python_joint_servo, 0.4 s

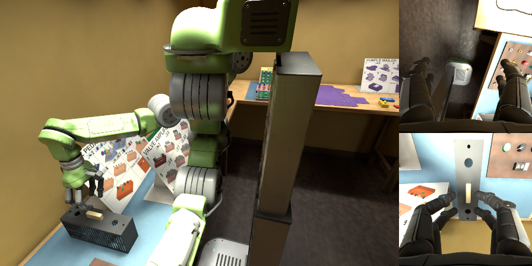R joints -50 46 25 29 136 126 94, 462 265 195, -1 -1 -100, -4 100 -1, 33, tips 18 -24 146, 18 25 147, -18 24 147, -18 -24 147. L joints 96 -29 89 54 118 150 -151, 45 575 203, 0 0 -100, 99 12 0, 126, tips 18 74 147, 18 -74 147, -18 -74 147, -18 74 147. Torso joints 839. Base. Camera -48 608 722, 28 -81 -51, -95 -30 -4
right.servo_j([-0.881, 0.810, 0.437, 0.504, 2.367, 2.194, 1.636])
right.gripper.move(0.033)
right.move_thumb(0.018, -0.024, 0.146)
right.move_index(0.018, 0.025, 0.147)
right.move_middle(-0.018, 0.024, 0.147)
right.move_ring(-0.018, -0.024, 0.147)
left.servo_j([1.670, -0.508, 1.556, 0.940, 2.060, 2.626, -2.637])
left.gripper.move(0.126)
left.move_thumb(0.018, 0.074, 0.147)
left.move_index(0.018, -0.074, 0.147)
left.move_middle(-0.018, -0.074, 0.147)
left.move_ring(-0.018, 0.074, 0.147)
torso.move(0.839)
base.move(0.000, 0.000, 0.000)

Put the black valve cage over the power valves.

right.servo_j([-0.883, 0.890, 0.286, 0.495, 2.458, 2.050, 1.741])
left.servo_j([1.670, -0.509, 1.558, 0.939, 2.059, 2.627, -2.638])
